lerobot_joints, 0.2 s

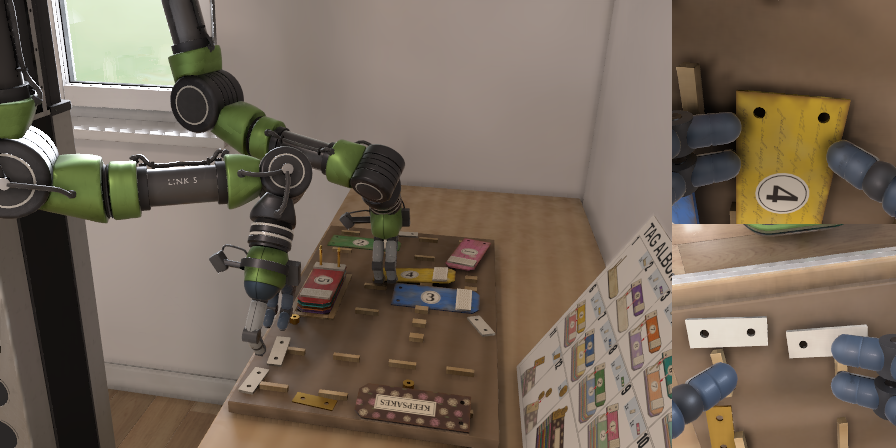R joints -26 -7 98 -33 -108 -69, 373 -129 68, -4 6 -100, 2 100 6, 50, tips 0 -34 131, 12 33 132, -12 33 133. L joints -13 7 74 -41 -88 -71, 506 205 26, 9 2 -100, -1 100 2, 45, tips 0 31 129, 12 -30 131, -12 -30 131. Torso joints 783. Base. Camera 638 -930 583, -19 91 -37, 98 21 1
{"right_j1.pos": -26.0, "right_j2.pos": -6.8, "right_j3.pos": 97.6, "right_j4.pos": -32.6, "right_j5.pos": -108.1, "right_j6.pos": -69.1, "right_grip.pos": 40, "right_thumb_x.pos": 0.0, "right_thumb_y.pos": -34.2, "right_thumb_z.pos": 131.4, "right_index_x.pos": 11.5, "right_index_y.pos": 33.1, "right_index_z.pos": 132.5, "right_middle_x.pos": -11.5, "right_middle_y.pos": 33.0, "right_middle_z.pos": 132.7, "left_j1.pos": -12.7, "left_j2.pos": 6.9, "left_j3.pos": 74.3, "left_j4.pos": -41.0, "left_j5.pos": -88.0, "left_j6.pos": -71.2, "left_grip.pos": 35, "left_thumb_x.pos": 0.0, "left_thumb_y.pos": 31.4, "left_thumb_z.pos": 129.4, "left_index_x.pos": 11.5, "left_index_y.pos": -30.4, "left_index_z.pos": 130.6, "left_middle_x.pos": -11.5, "left_middle_y.pos": -30.4, "left_middle_z.pos": 130.8, "t1.pos": 783.4, "forward.pos": 0.0, "left.pos": 0.0, "turn_left.pos": 0.0}

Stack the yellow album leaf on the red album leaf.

{"right_j1.pos": -22.7, "right_j2.pos": -8.6, "right_j3.pos": 98.2, "right_j4.pos": -35.5, "right_j5.pos": -109.2, "right_j6.pos": -67.7, "right_grip.pos": 40, "right_thumb_x.pos": 0.0, "right_thumb_y.pos": -34.4, "right_thumb_z.pos": 131.5, "right_index_x.pos": 11.5, "right_index_y.pos": 33.4, "right_index_z.pos": 132.5, "right_middle_x.pos": -11.5, "right_middle_y.pos": 33.3, "right_middle_z.pos": 132.7, "left_j1.pos": -12.7, "left_j2.pos": 6.1, "left_j3.pos": 77.9, "left_j4.pos": -40.9, "left_j5.pos": -89.9, "left_j6.pos": -73.4, "left_grip.pos": 24, "left_thumb_x.pos": 0.0, "left_thumb_y.pos": 15.5, "left_thumb_z.pos": 122.5, "left_index_x.pos": 11.5, "left_index_y.pos": -18.4, "left_index_z.pos": 126.7, "left_middle_x.pos": -11.5, "left_middle_y.pos": -18.4, "left_middle_z.pos": 126.8, "t1.pos": 783.4, "forward.pos": 0.2, "left.pos": 0.2, "turn_left.pos": 0.0}
